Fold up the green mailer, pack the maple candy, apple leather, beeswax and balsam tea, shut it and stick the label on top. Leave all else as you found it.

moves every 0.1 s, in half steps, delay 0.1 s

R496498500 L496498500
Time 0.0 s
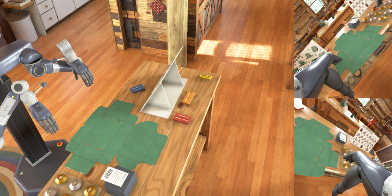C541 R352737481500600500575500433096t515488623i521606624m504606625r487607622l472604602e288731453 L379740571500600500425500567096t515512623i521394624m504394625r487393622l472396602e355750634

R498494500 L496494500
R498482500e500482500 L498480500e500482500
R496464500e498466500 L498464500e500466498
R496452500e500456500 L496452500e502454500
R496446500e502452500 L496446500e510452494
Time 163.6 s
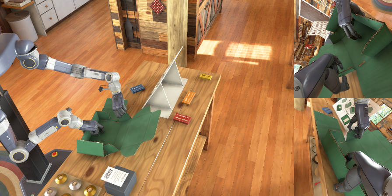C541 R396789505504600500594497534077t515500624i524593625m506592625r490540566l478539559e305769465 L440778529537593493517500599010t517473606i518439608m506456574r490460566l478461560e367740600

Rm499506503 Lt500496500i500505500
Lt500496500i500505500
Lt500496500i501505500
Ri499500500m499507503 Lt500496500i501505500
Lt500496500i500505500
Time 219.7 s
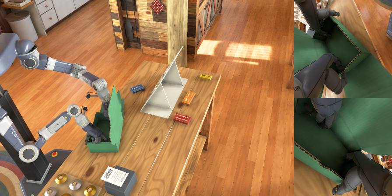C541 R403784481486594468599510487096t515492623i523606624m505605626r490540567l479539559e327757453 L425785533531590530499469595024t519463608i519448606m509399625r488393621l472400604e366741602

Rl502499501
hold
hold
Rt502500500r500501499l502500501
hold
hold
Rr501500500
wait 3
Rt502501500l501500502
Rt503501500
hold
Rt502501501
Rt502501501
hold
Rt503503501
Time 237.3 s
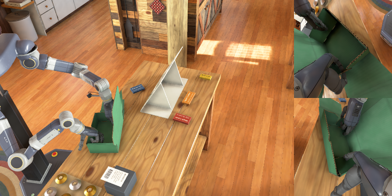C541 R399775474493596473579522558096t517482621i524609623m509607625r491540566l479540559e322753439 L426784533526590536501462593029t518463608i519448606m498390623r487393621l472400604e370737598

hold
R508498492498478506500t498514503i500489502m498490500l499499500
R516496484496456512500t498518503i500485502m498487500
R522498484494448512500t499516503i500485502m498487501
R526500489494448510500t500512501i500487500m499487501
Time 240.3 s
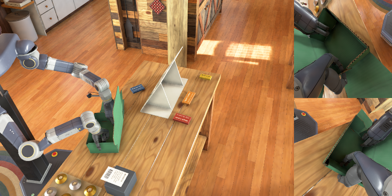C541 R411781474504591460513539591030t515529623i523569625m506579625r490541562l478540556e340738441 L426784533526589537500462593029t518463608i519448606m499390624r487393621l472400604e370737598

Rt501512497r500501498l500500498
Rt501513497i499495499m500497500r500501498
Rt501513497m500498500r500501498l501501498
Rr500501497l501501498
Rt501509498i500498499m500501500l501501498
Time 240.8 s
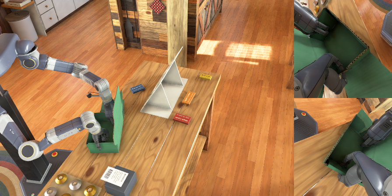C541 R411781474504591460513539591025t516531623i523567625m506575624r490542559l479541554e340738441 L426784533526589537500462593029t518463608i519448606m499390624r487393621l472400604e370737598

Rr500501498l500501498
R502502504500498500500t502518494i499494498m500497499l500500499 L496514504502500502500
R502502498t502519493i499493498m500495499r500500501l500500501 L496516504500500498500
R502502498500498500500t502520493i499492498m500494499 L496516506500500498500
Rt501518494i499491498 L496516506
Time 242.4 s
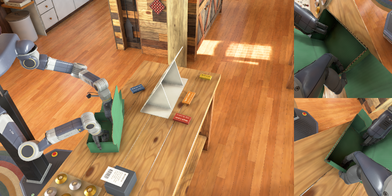C541 R411781473505592461512538592006t516540622i523561625m506562622r490542558l478541553e340738440 L426784533528590534499465594030t518463608i519448606m499389623r487393621l472400604e368739600

R500498496532496497500t502529485i497483494m500495498
R498498496532498495500t503531484i497481493m500493497
R500500498522498496500i497479492m499492497r500500499
R500500500t503532482m499492496
Rt503533481i497480491m499492496l500500499
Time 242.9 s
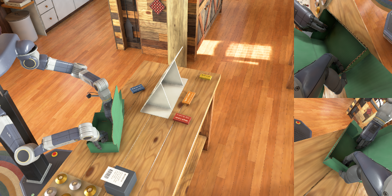C541 R411781472508598484510515598004t516542623i523560625m506561622r490543557l478541552e336741438 L426784533528590534499465594030t518463608i519448606m499388623r487393621l472400604e368739600

Rt503534481i496479491m500491496
Rt503533481i497480491m500492496
R500504500512500500500t502527487i499483493m500495498r500500499l500501499
R502506500522500498500t501520491i500486495m500498499
R500510500520500498500t500516493i497490496m500501500
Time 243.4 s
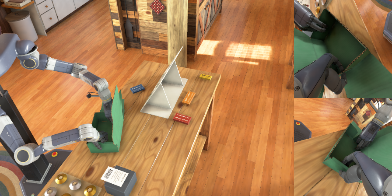C541 R411781472508599489510510599004t516541623i525559625m506561622r490543556l478542551e335742438 L426784533528590534499465594030t518463608i519448606m499388623r487393621l472400604e368739600

R500514498514500498500t499514495i497492497m500502501
R500518500506500500500t499513496i499493498m500503501
R500524500498500502500t499512496i499495498m500503501
R500530500492502504500t499512496m500503501
R498534500488502506500t501512495
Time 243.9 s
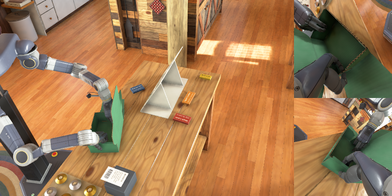C541 R412781473510599495509504600007t515538624i524558625m506564623r490544555l478542550e334743439 L425784533528590534499465594030t518463608i519448606m498388623r487393621l472400604e368739600

R498536498488502506500t501512496
R498540498488502506500
R498542498490504506500t501512496m500501500
R496542496492502508500
R496542494i500498500
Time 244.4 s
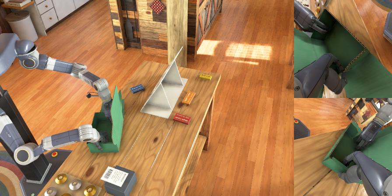C541 R412783473511598484510515598010t515536625i523556624m506566623r490543552l478542550e335742439 L425784533528590534499465594031t518463608i519448606m498387623r487393621l472400604e368739600

Rt501513496
Rr499501504
R494536492
hold
R494534492504502508500t501511496r500500502
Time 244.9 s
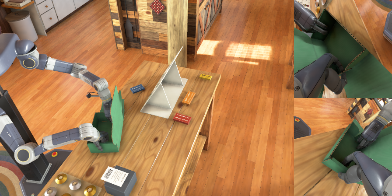C541 R412783474511598482510517598010t515536625i523556624m506566623r490543552l477542550e335742439 L425784533528590534499465594031t518463608i519448606m498387623r487393621l472400604e368739600

R496524492514502508500t500505499i500499500
R496508492528500507500t500499500i500501500r500500501
R496498492526500505500t500499500i500503500m500502500r500500501
R498494492t501499499i500504500m500504500r500500499
R498488492t501499499i500505500m500505500
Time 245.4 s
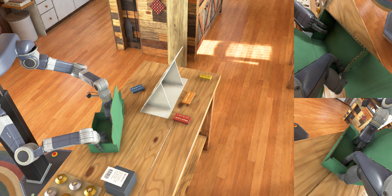C541 R412782474509599496508504600016t514531625i523558624m506567623r490543553l477542551e335743439 L425784533528590534499465594030t518463608i519448606m498388623r487393621l472400604e368739600

R498482496t501488499i500513501m500511501r500500503l501498502
R498472500502500500500t500484500i500516501m500514502r500497509l500499502e504486490
R500462502t500487500i500513501m500510502r500498506l501499504
R498442512500506500500t500494500i501507500m500503501r500498508l501499503
R495422528502516502500m500497500l501498506
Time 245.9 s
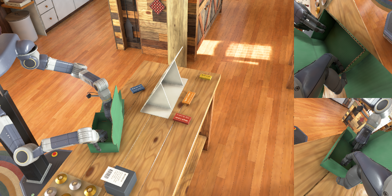C541 R412775473509600497510502600046t515517624i523575625m506582625r490541559l478541554e336740437 L425784533528590534499465594030t518463608i519448606m498388623r487393622l472400604e368739600

R493440552502530506500m500495500
R488480574502544510500i500501500r500500502
R486514580502550510500r500500502l500500502
R488534574502548508500
R493566546500532504500e478536520
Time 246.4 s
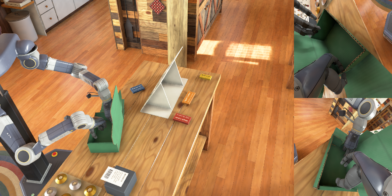C541 R409767490501600496543503590046t515516624i524577625m506577625r490540565l478539559e334746442 L425784533528590534499465594030t518463608i519448606m498388623r487393622l472400604e368739600

R496594516500512502500e470534513
R498588500
R498564496
R500544498
R500536500
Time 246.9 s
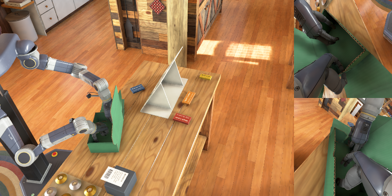C541 R408787494499600496552504585046t515516624i524577625m506577625r490540566l478539560e328753445 L425784533528590534499465594030t518463608i519448606m498388623r487393622l472400604e368739600

R500532500
R498540496
R496542496
Ri499503501m501503501
R496542494i499504502m501504501
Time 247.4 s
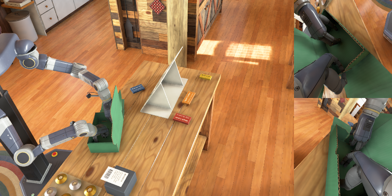C541 R408789494501600498552501585044t515516624i524575624m506575624r490540566l478539560e327753446 L425784533528590534499465594031t518463608i519448606m498387623r487393621l472400604e368739600

hold
Ri499505502m500505501 Lt501480484i504519488m505505502
Rt500501500i499506502 L498510500t500491494i501509495m502502501
Ri499507502 L498506502t500501500i500500501m500499500r500499500
Rt500502501m500504502 L498502502t500502499i499498500m499499500r499500500
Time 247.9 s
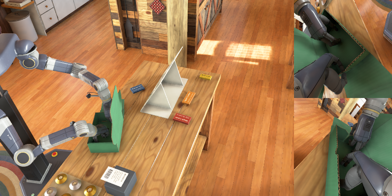C541 R408789494501600499552501586045t515516624i524574625m506577625r490540566l478539560e327753446 L425784533528590534499464593031t518464609i521448607m499387623r487393622l472400604e368739600

Ri499508502 L500498500t500503499i498497500r500501500
L500492496t501504499i499496499m500501500r501500500
Ri499509501m500503501 L502486492502500502500t500508499i498490500m505543493r501538496l503529504
Ri499509501 L502474488t498513499i497482500m506559480r502563472l507557486
Rt499501500m500502501 L502462488t497513501i498483501m506556465r502557462l506556468
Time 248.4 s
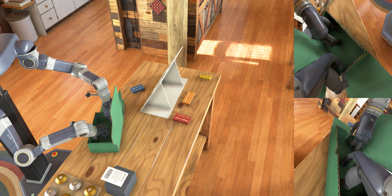C541 R408789494501600499552501586045t515517625i524575625m506578625r490540566l478539560e327753446 L425780532527589536500463593027t518474607i518436607m502427617r488433616l478431607e370737598

Ri499510501 L502452488t498509500m504529464r501528459l502531461
L502448492t498503499m502511476r501506475l501508473e516472500
L500450522488494498500m501504487r501501484l501500486
Ri499511501m500501501 L493458558472484491500m500502493r501500491l500498494
Rt499500500 L488478586460478489500m500501495l500499496
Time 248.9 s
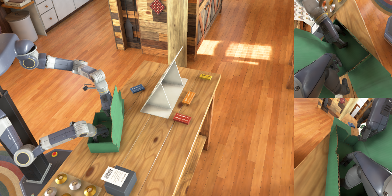C541 R408789494501600499551501586045t515517625i524576625m506579625r490540566l478539560e327753446 L423767536528592528493472596025t515481607i517425608m506456578r490460570l479462563e368736605

Ri499511501 L486498598454474487500t501500500r500500497l500499497
Ri499512501m500500501 L492512598452470491500
R498544496 L498518594454468495500l500500498e375574527
Rt499500500i499513501 L508526586456468501500r500500499e396556504
L518534578458466507500
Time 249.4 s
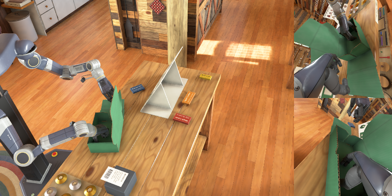C541 R408789494501600499551500586045t515517625i524575625m506578625r490540566l478539560e327753446 L421769561532595495465516592025t516481607i517425608m506457575r490460567l478461560e336756617

Ri499514501m501500501 L521532564464470509500
L515526546474480509500
Rm501499501 L509516524486488506500
Rt499499499i499515500
hold
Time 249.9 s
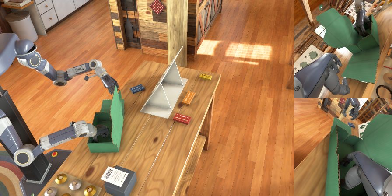C541 R408789494501600499551500586045t515517624i524575625m506578625r490540566l478539560e327753446 L423774571530593480449533579025t516481607i517425608m506457575r490460566l478461560e327761613

Ri499516500
Rt499500500m500499501
hold
Ri500515501 L504504498
Rt499502501i500506501m500499500 L506504496
Rt500507501i500499501m500497500r500501499l501500498
Rt500510499i500496500m499495499r500500497
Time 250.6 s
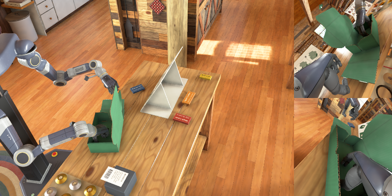C541 R408789494501600499552500586047t516516624i523577625m507578625r490540566l478539560e327753446 L423774571529594481449533580025t516481607i517425608m506457575r490460566l478461560e327761613

Rt500510499l501501497
Rt500510499r500500497
Rt500508500i500497501m500500501r500500497l501500497 L502510500498500502500
Rt500506500i500498501m500502501r500500497l500500498 L504526504492500502500
Rt499505500r500501498l500500498 L504542508486500502500
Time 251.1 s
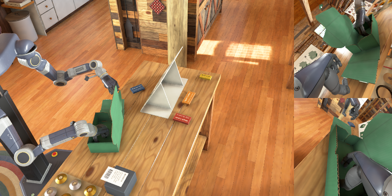C541 R409789494501600498552501585044t516515624i524577624m506573625r490540561l479539556e327753446 L423776571529593479449533579025t516481607i517425608m506457575r490460566l478461560e326762613

Rt499504500i500499501l500501499 L504556512482500502500
Rm500503501r499501501l500500501 L504556504482500502500
Rt499503500r499500502 L502538480488500500500
Ri500500501r500500502l500500502 L501516460494500500500
Rr500500502l500500502 L499498452496500500500e496504492
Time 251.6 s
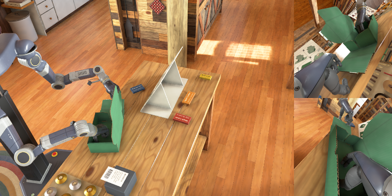C541 R409789494501600498552501585045t516515624i524576624m506574625r490541561l479540556e327753446 L424787570529590466449544574025t516481607i517425608m506457575r490460566l478461560e323765607

Rt499503500r500500502 L499482456
L499460466
Rr500500501 L501444468504500500500
Rr500500501l501500501 L501440466508500500500
L501444458510500500500
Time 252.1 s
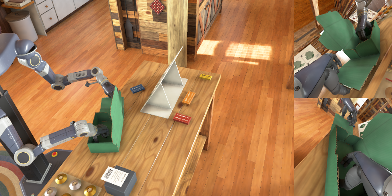C541 R409789494501600498552501585045t516515624i524576624m506574625r490541564l478540557e327753446 L423777560529590467449544574025t516481607i517425608m506457575r490460566l478461560e326764608

L499450452514500500500
L499456444518500500500
L499464440520500498500t501500500
L499470436522500498500e556474507
L497478434522500498500e562470501
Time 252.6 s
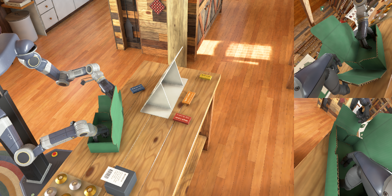C541 R409789494501600498552501585045t516515624i524576624m506574625r490541564l479540558e327753446 L422765546529594481449532580025t516482607i517425608m506457575r490460566l478461560e339758611

L499484456520502494500
L500486510514508482500
L503486560506510476500
L506488586
L506492584
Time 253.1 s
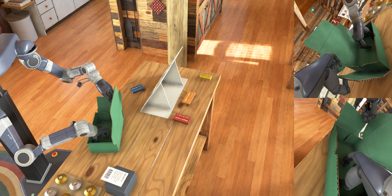C541 R409789494501600498552501585045t516515624i524576624m506574625r490541564l479540558e327753446 L422759549540591492457526586026t517482607i517425608m506457575r490460566l478461559e337757615

L507498566502500502500
L503506562502502504500
L488518578498506506500e464500523
L474526595494510508500
L470530603492514510500
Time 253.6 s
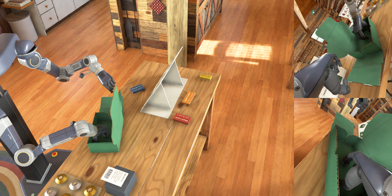C541 R409789494501600498552501585045t516515624i524576624m506574625r490541564l479540558e327753446 L420761570538592490459526587025t517482607i517425608m506457575r490460566l478461559e328757620

L472528595494514510500
L478522574496510508500
L487514546496506506500
L496508520
hold
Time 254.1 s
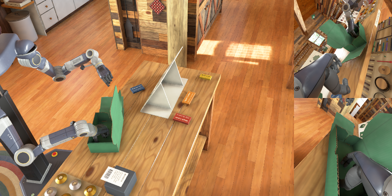C541 R409789494501600498552501585045t516515624i524576624m506574625r490541564l479540558e327753446 L413766590531593481465530589025t517482607i517425608m506457575r490460566l478461559e323757622

hold
hold
Li499499501
Lt500503506i500494508m500500507
Lt501512515i502483516m499494527
Lt502523516i503475514m499468545
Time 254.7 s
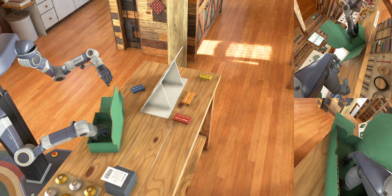C541 R409789494501600498552501585045t516515624i524576624m506574625r490541564l479540558e327753446 L413766590531593482465529589034t517486614i516417617m505457585r490460566l478461559e323757622

Lt499525510i505480508m501446540
Lt500517502i505488501m501450521
Lt497507500i504496500m501469504
Lt498504499m500485500
Lm500492500
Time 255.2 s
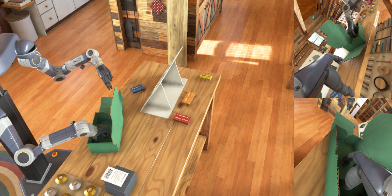C541 R409789494501600498552501585045t516515624i524576624m506574625r490541564l479540558e327753446 L413766590531593482465529589096t516511623i523395625m506398625r490460566l478461559e323757622

hold
hold
L506522506t500494502i500509501m500507500
L508542512500502500500t500488502i500514501m500512500
L506540508t500489501i500513500m500512500
L504530498t500489500i500511500m500512500
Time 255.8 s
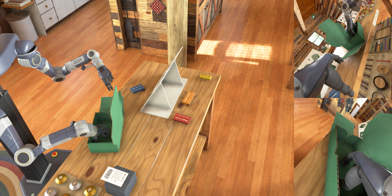C541 R409789494501600498552501585045t516515624i524576624m506574625r490541564l479540558e327753446 L414772592531593481466529589084t515504625i523406626m506403625r490460566l478461559e322759621

L504526492t500491499i500511500m500512500e494502496
L504526490t500490500i500511500m500512500
L504526492t500488500i500504500m500506500
L506526492t500495500i500503500m500505500
L506524492t500497500m500504500
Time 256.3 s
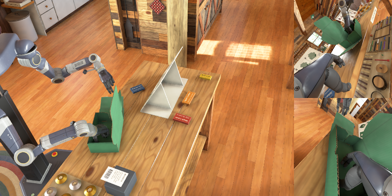C541 R409789494501600498552501585045t516515624i524576624m506574625r490541564l479540558e327753446 L414779591531593481466529589054t515488625i523420625m506418625r490460566l478461559e321760619

L504526492t500501500i500501500m500501500
L504526492t500492499i500504499m500503499r500499499l501500499
L504524490t500497500i500501500m500501500r500499500l501500500
L502516482498500498500t500494500i500504500m500504500r500500499
L503506470494502498500t500502500i500499500m500500501r500500501
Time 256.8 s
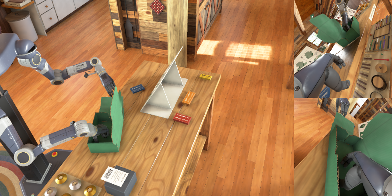C541 R409789494501600498552501585045t516515624i524576624m506574625r490541564l479540558e327753446 L415785589531593481466530589046t515483624i523423625m506422625r490460566l479461559e320762616

L503496462488502496500m500499500
L505490460486502494500
L503482458484504494500t500501500
L503474454484506494500
L501470448484504492500e498508488
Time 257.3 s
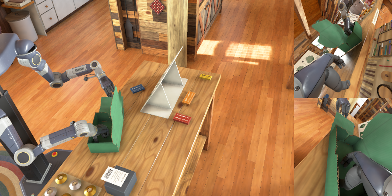C541 R409789494501600498552501585045t516515624i524576624m506574625r490541564l479540558e327753446 L415782579535588469470542586048t515485624i523422625m506422625r490460566l479461559e319764611

L501470442484504492500e496508486
L501474438482504494500i501499500e498510480
L501480434478506496500e502508480
L503486434478514498500
L507490436482522500500
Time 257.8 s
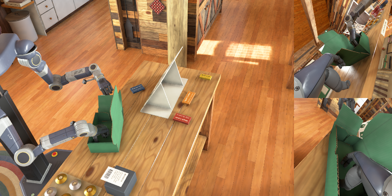C541 R409789494501600498552501585045t516515624i524576624m506574625r490541564l479540558e327753446 L415774562538579452478559578048t515485624i524422625m506422625r490460566l479461559e320766608

L509492440486526502500
L507492442488526504500
L505492446490526506500
L507492448494524506500
L507494448498522506500
